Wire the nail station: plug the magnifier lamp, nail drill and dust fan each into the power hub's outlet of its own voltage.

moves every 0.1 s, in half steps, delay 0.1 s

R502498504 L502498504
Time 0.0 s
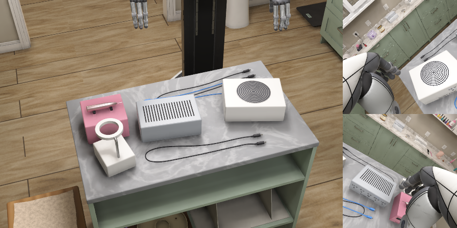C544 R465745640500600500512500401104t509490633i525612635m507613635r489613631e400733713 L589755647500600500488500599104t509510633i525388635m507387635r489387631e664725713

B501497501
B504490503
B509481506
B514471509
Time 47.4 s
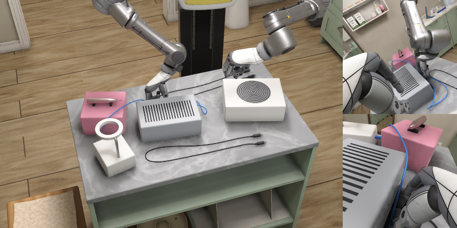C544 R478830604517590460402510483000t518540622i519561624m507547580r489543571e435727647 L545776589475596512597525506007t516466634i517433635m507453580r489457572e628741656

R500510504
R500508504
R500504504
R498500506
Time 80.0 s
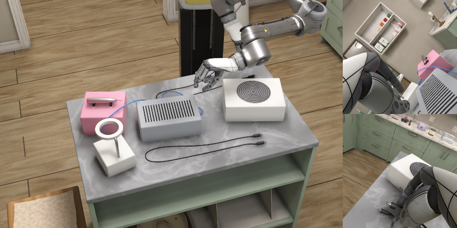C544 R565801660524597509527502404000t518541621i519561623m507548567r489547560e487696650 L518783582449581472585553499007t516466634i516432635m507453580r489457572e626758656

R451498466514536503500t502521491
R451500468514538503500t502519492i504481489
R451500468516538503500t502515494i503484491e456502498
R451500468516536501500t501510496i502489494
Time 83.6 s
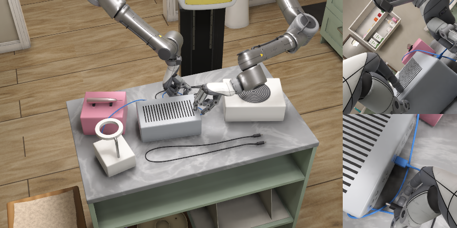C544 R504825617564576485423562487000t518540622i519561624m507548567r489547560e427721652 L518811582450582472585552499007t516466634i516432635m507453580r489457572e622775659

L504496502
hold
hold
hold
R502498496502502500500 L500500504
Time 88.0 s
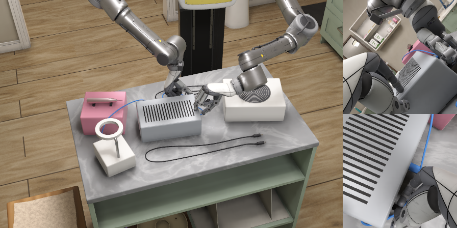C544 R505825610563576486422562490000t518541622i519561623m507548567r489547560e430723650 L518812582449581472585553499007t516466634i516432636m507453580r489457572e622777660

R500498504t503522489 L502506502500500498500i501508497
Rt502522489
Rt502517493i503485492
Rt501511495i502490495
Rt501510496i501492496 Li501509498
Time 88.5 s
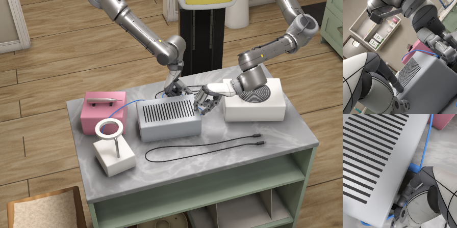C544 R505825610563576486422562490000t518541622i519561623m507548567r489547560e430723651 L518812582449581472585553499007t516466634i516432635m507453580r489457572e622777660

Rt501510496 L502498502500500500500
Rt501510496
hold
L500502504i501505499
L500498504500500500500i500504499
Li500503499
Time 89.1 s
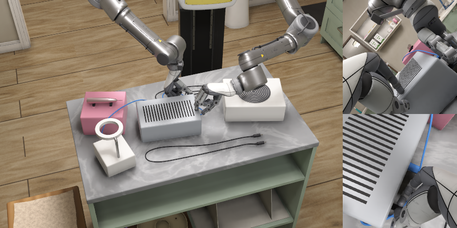C544 R505825610563576486422562490000t518541622i519561623m507548567r489547560e430723651 L518811582449581472585553499005t516466634i517437635m507453580r489457572e622777660

Li500501500
hold
Li500499500
L500498504i500498500
hold
Li499497501
Li499497501
Rt501506498i501495498 Lt499503500i499495501
R502498500t500501500i500499500
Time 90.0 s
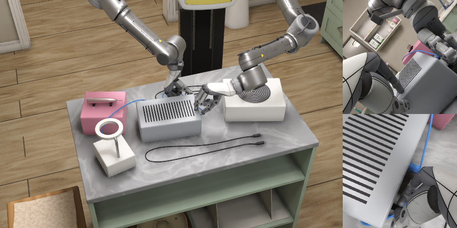C544 R505825610563576486422562490000t518541622i519561623m507548567r489547560e430723651 L518811582449581472585553499006t516466634i517434635m507453580r489457572e622777660

Rt500499500i500501500
Li500498500
Rt500499499i500501499
Rt500499500
R498496504t499496500i499504500
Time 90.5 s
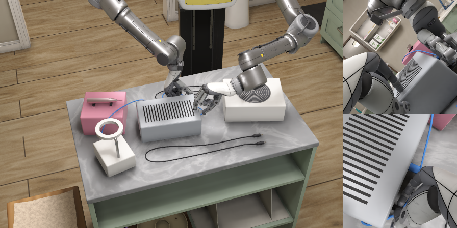C544 R505825610563576486422562490001t518539622i519563623m507548567r489547560e430723651 L518811582449581472585553499011t515469634i517431636m507453580r489457572e622777660

R493486509t499495500i499505500m500499505r500498504
R485470513i499504500m500499506r500497507 L502496502
R477450518i500501500m500500506r500497508 L504492504500500498500
R479434518m500500507r500499507 L506480505
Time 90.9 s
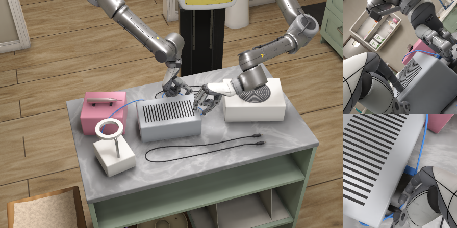C544 R503821611563576486422562490007t517534622i518568623m507547572r489544565e428721652 L518811582449581472585553499011t515469634i517430636m507453580r489457572e622776660

R489424511m500500506 L511460507
R498426504m500499504r500500503 L513450509
R502442502m500500502 L513456509
R502464502m500500502 L509472507
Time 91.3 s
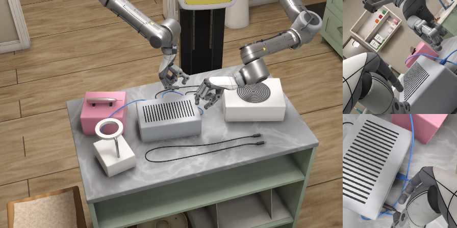C544 R500806613563576486422562490008t517534622i518568623m507547579r489544571e422714658 L520804583450582472585552499011t515469634i517430636m507453580r489457572e625772659

R502484500 L504486504
hold
R502498502
hold
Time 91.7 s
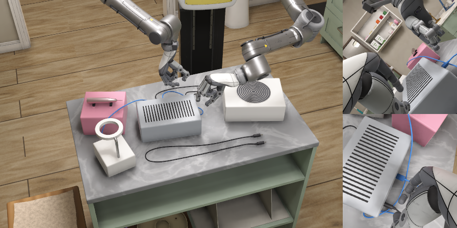C544 R500803612563576486422562491008t517534622i518568623m507547580r489544571e421712659 L520801583450582472585552499011t515469634i517430636m507453580r489457572e627771660

L502496504
hold
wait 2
R506496505500496502500t500501500 L503496508t501497500i500502500
R515492511498490504500t500504499i500497499m500500498r500500498e519494490 L503494514t500495499i500505499m500500499r500500499
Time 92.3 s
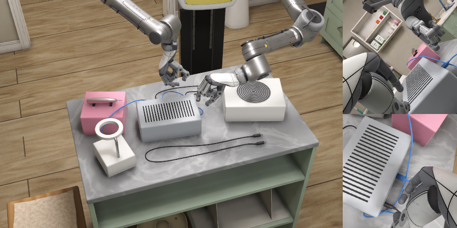C544 R500803613563576486422562490008t517534622i518568623m507547580r489544571e422712659 L521801584449582472585552499011t515469634i517431636m507453580r489457572e627771660

R529486516499480508500t500501500i500499500m499500500r500499500e529488486 L503494512t500499500i500501500m500501500r500500499
R540482521497472510500t500499500m500500501e537486483 Lt500497499i500504499
R546486524497466512500i500501501r500500501e542488478 Lt500491497i501509497m500500497r500500498
R548494526495464512500e546488478 Lt499500500i500501500m500499500r500500501
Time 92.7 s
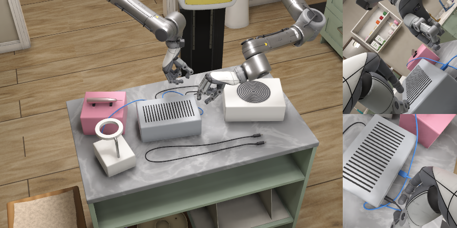C544 R506801616560580494421557477006t517535622i518567623m507547580r489543571e428708656 L521801585449582472585552499005t516465634i517435635m507454580r489457571e628770660

R550498528495464512500e550492476 Lt500497499i501503499m500500499r500500499
R550498528493464513500 Lt499505502i499494502m500500502r500500502
R550496528493464513500 Lr500500501
R550496528491464511500
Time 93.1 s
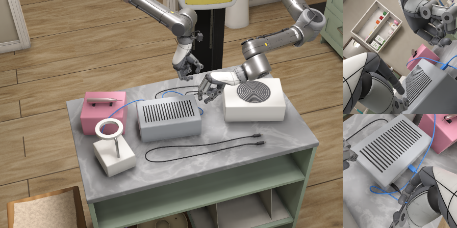C544 R515801621553584505424550458007t517534622i518567624m507547581r489543571e435706653 L521801585449582472585552499001t517462633i518438634m507453579r489457570e628770660

R550498528491464511500
R548498528491464509500
R550498528489464509500
R551496530489464509500
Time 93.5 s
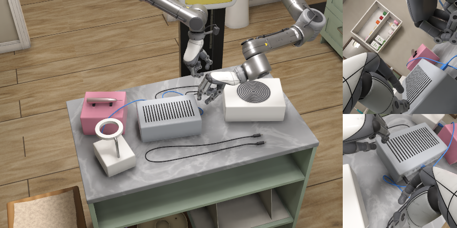C544 R526801627543589513436541434007t517534622i518567624m507547581r489543571e448704649 L521801585449582472585552499006t516466634i517434635m507453580r489457571e628770660

R549496530489464507500
R548498528489464507500e552486494
R548498528486464505500e550490494
R549498530486464505500e550492494
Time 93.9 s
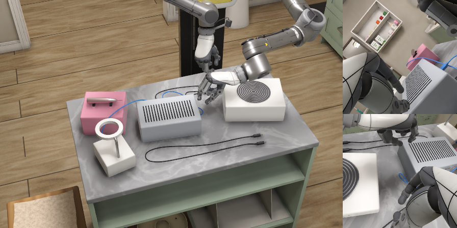C544 R536801632534593515454531417007t517534622i518567624m507547581r489543571e458701648 L521801585449582472585552499006t516466634i517434635m507453580r489457571e628770660

R549496530486464503500
R549498530486464503500
R547498530486464503500
R547498530486464501500
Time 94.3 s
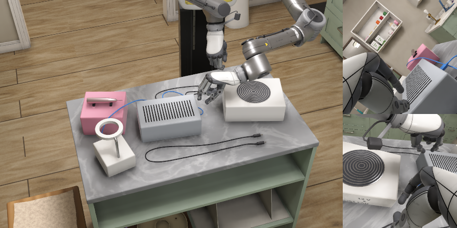C544 R545801638528595515474523406007t517534622i518567624m507547581r489543571e466700647 L521801585449582472585552499006t516466634i517434635m507453580r489457571e628770660

R547498530486464499500
R547498532486464499500
R547498530486464497500
R547498530488464497500
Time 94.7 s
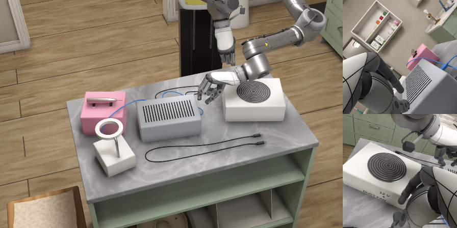C544 R555801644524596512502512401007t517534622i518567624m507547581r489543571e476699647 L521801585449582472585552499006t516466634i517434635m507453580r489457571e628770660

R547500530488464495500e530502502
R545506530488464495500
R542530529488466495500
R536556525490470495500
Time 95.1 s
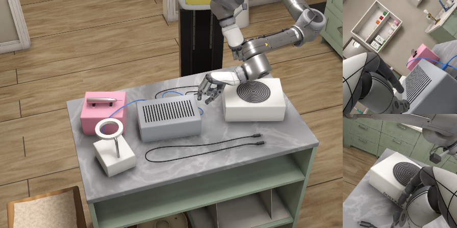C544 R565802649523597509528502404007t517534622i518567624m507547581r489543571e483701647 L521801585449582472585552499006t516466634i517434635m507453580r489457571e628770660

R523582516494482495500
R509590507496492496500
R500576504
R498550502e511546489
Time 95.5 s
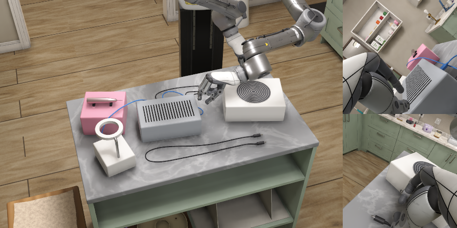C544 R570818652524597508539498408007t517534622i518567624m507547581r489543571e489716642 L521801585449582472585552499006t516466634i517434635m507453580r489457571e628770660

R496524502
hold
R498500502
hold
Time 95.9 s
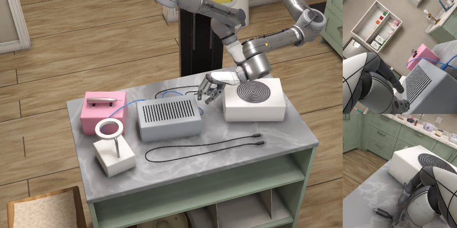C544 R570823652525597508539497408007t517534622i518567624m507547581r489543571e490718642 L521801585449581472585552499006t516466634i517434635m507453580r489457571e628770660

hold
hold
L496498502
R496498504 L494500502
hold
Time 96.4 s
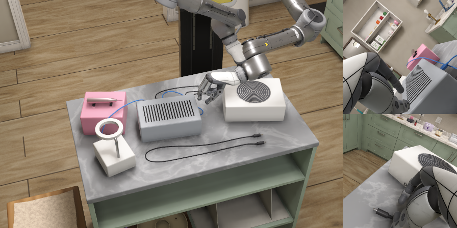C544 R570823652525597508539497408007t517534622i518567624m507547581r489543571e490719642 L521801585449581472585552499006t516466634i517434635m507453580r489457571e628770660

hold
hold
R504508504
R513520507
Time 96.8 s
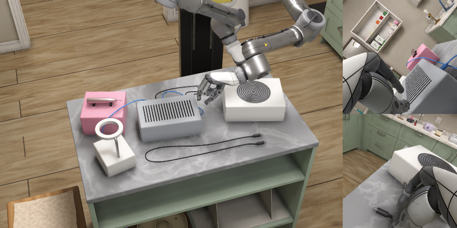C544 R570824652525597508539497408007t517534622i518567624m507547581r489543571e490719642 L521801585449581472585552499006t516466634i517434635m507453580r489457571e628770660

R517532511
R517536511
R513530509
R507524507
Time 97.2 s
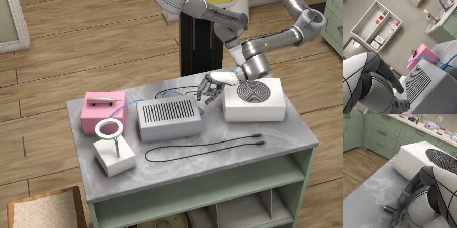C544 R573830654524597508539498408007t517534622i518567624m507547581r489543571e494725641 L521801585449581472585552499006t516466634i517434635m507453580r489457571e628770660

R502518504500500498500
R502516504
hold
hold
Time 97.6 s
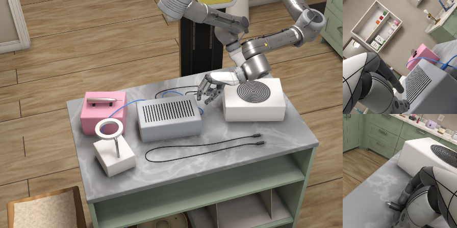C544 R574833654525596508539497408007t517534621i519567623m507547581r489543571e495729641 L521801585449582472585552499006t516466634i517434635m507453580r489457571e628770660

Rt500500501
hold
Ri500499501
Rt500503501i500496501
Rt500504500
R498504502i500495500
Rt501504500i501495500
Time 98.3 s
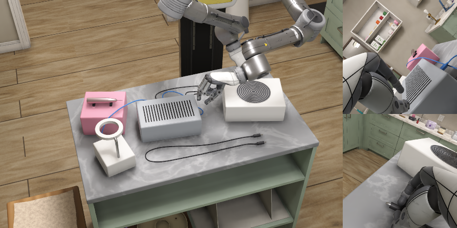C544 R574833654525596508539497408002t517537622i519564624m507547581r489543571e495729641 L521801585449581472585552499006t516466634i517434635m507453580r489457571e628770660

Rt500501500
Rt500504499i500497498m500500499
Rt501512496i502489494m500500497r500500497
Rt502520492i503482489m500500496
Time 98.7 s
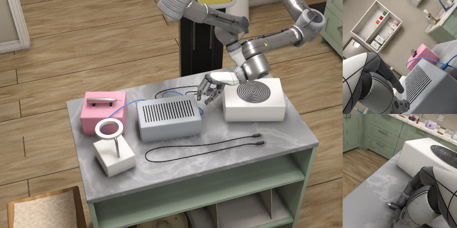C544 R574833654525596508539497408000t518538622i519562623m507547580r489543571e495729641 L521801585449581472585552499006t516466634i517434635m507453580r489457571e628770660

Rt502521491i504480488r500500497
Rt502521491m500500497r500500497
Rt502520491m500500497r500500497
Rt502520492m500500497r500500497
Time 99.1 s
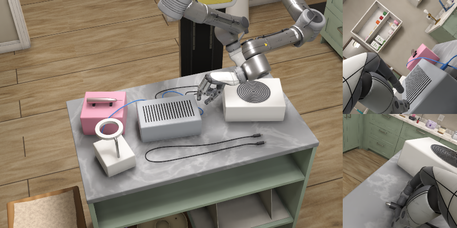C544 R574834654525596508539497408000t518540621i520561622m507547576r489544567e495730641 L521801585449581472585552499006t516466634i517434635m507453580r489457571e628770660

Rt502520492m500500497r500501497
Rt502520492m500500497r500501497 L498498502
R498498502t502520492m500500497r500501497
R498484502t502520492m500500497
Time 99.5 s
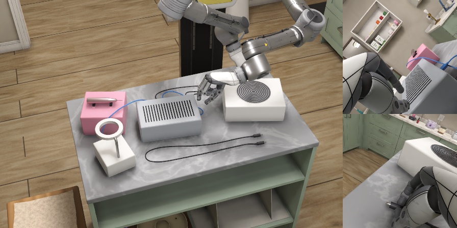C544 R574834654525596508539497408000t518540621i520561622m507547572r489544563e495730641 L521801585449581472585552499006t516466634i517434635m507453580r489457571e628770660

R498464502t502520492m500501497r500501498
R498434502t502515494i503485492
R498412502502502502500t501510497i502490496m500501498r500501498e489418515
R498400500504510502500t501509497i502491496r500501499
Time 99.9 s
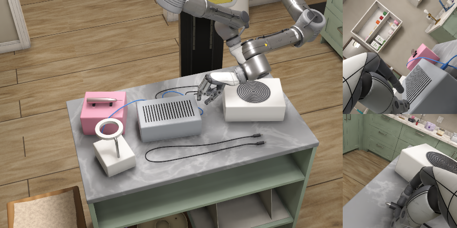C544 R574822654525597508538498408000t518540622i519561623m507548568r489546560e494719642 L521801585449581472585552499006t516466634i517434635m507453580r489457571e628770660

R496404496506518503500t501512495i502488494
R494434495510528503500t502514494i502485492
R493468493512534503500t502516493i503483491
R493490491514538503500t502518492i503481489
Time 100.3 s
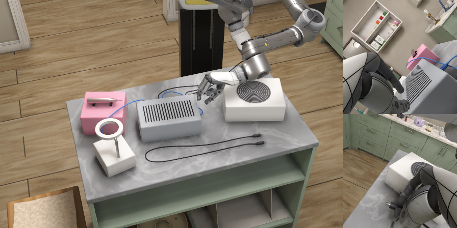C544 R573809653525596509521504402000t518540622i520561623m507548567r489546560e492708645 L521801585449581472585552499006t516466634i517434635m507453580r489457571e628770660

R493496491514536503500t502521491i503480488
R491498493514536503500t502521490
R492500495512536503500t503522490i504479488
R492500495512538501500t503522490
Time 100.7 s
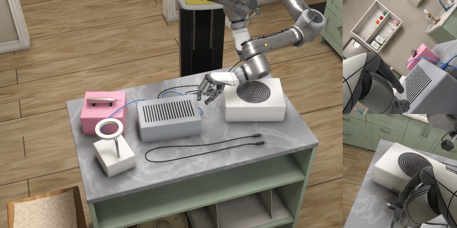C544 R572808651526596512495514401000t518540622i520561623m507548567r489546560e493709645 L521801585449581472585552499006t516466634i517434635m507453580r489457571e628770660

R491500493512538499500t503522490
R489500491514536497500t503522490e496510496
R489500493514536497500t503522489e496508496
R491498493512536497500t503522489e496514494
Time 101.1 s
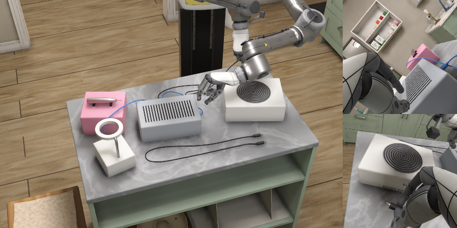C544 R570808649531594514469524408000t518540622i519560623m507548567r489546560e493711644 L521801585449581472585552499006t516466634i517434635m507453580r489457571e628770660

R492498495512536495500t503520491i504482489 L500498504
R489498493512538495500t503522489i505480487 L513498507
R489500493511538493500t503520491i504482489 L527498510500500498500e519494506
R489500493509536493500t502518492i503484491 L551500516502500496500
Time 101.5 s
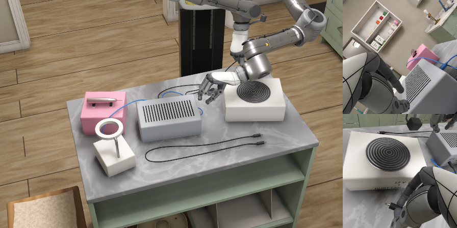C544 R569808647538592512447532422000t518540622i519560623m507548567r489546560e491714643 L523801586450582472585552499006t516466634i517434635m507453580r489457571e630770661

R490500495509536493500t502517493i503485492 L572500522503500494500
R490500495509536491500t501511496i501490495m500501499 L590502527503498494500
R492500495509536491500t501510496i499491495m500501500 L597500528503498494500e565492539
R490498495509536489500 L599502528503500492500e564488541
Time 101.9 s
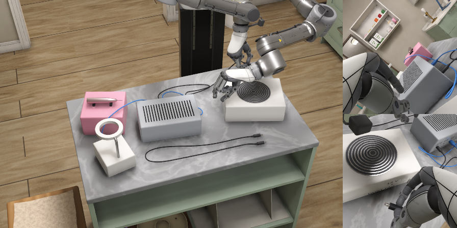C544 R568808646546589507431541440000t518540622i519561624m507549567r489546560e488717642 L541802590454584472587548501006t516466634i517434635m507453580r489457571e643768668

R490498495509538489500 L599502528505500492500e557488539
R488500495507538489500 L599502528505500492500e554492542
R490500495505536490500 L599500528503500492500e552490544
R490500497505536488500 L601502528503500492500e548490544
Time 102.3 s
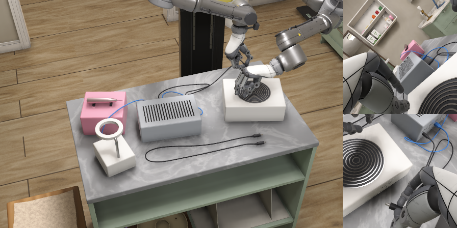C544 R566808644553585500422548460000t518540622i519561624m507549567r489546560e485719641 L559802595458587474590544502006t516466634i517434635m507453580r489457571e653766675

R490500497505536488500 L601502528505498492500e546490546
R490500497503536488500 L599502528505498492500e542488545
R490502497503536488500 L597502528505500492500e538488543
R492516497501538488500 L596508526503500494500e534490541
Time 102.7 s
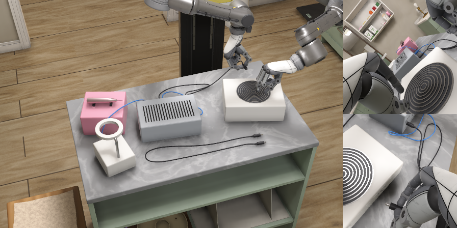C544 R565809642559580486419557485000t518540622i519561624m507549567r489546560e481721640 L583803601464590476592538504006t516466634i517434635m507453580r489457571e666762688

R492536497501536488500 L590516525503500494500
R494558498501526490500t502511495i502489494 L570522518503500494500
R494570498500514494500t502510496i502490495 L547526512504500496500
R494562500t502511496i502489495 L527522508
